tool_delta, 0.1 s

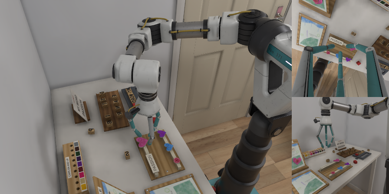R 8 713 589, 1 100 0, -22 0 97, 34, tips 0 -29 199, 25 15 199, -9 6 200. Base. Camera 892, 0 66 75, 100 0 0

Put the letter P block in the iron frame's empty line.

R555553531500501567499i500500500m500499500 B500500500
